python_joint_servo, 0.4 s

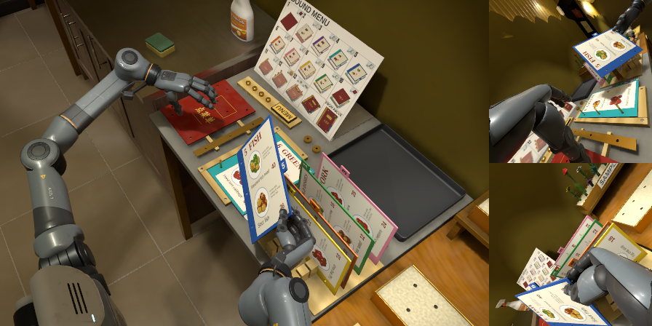R joints 97 76 -67 120 -117 38 -18, 534 46 238, 29 95 -5, 88 -29 -38, 0, tips 16 40 122, 24 53 124, 6 54 123, -13 54 120. L joints 6 99 -8 62 -17 71 101, 535 530 145, 37 -32 -87, -65 58 -49, 96, tips 17 13 122, 29 -106 123, 6 -107 125, -18 -107 121. Torso joints 451. Base. Camera 222 -327 1042, 30 53 -79, 87 -49 -1
right.servo_j([1.694, 1.323, -1.163, 2.099, -2.037, 0.660, -0.317])
right.gripper.move(0.000)
right.move_thumb(0.016, 0.040, 0.122)
right.move_index(0.024, 0.053, 0.124)
right.move_middle(0.006, 0.054, 0.123)
right.move_ring(-0.013, 0.054, 0.120)
left.servo_j([0.100, 1.735, -0.140, 1.086, -0.290, 1.238, 1.760])
left.gripper.move(0.096)
left.move_thumb(0.017, 0.013, 0.122)
left.move_index(0.029, -0.106, 0.123)
left.move_middle(0.006, -0.107, 0.125)
left.move_ring(-0.018, -0.107, 0.121)
torso.move(0.451)
base.move(0.000, 0.000, 0.000)

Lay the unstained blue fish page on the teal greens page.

right.servo_j([1.672, 0.903, -1.125, 2.064, -2.406, 1.060, 0.332])
right.move_thumb(0.023, 0.075, 0.103)
right.move_index(0.022, 0.033, 0.113)
right.move_middle(0.006, 0.043, 0.118)
right.move_ring(-0.013, 0.050, 0.119)
left.servo_j([0.101, 1.736, -0.140, 1.085, -0.288, 1.240, 1.760])
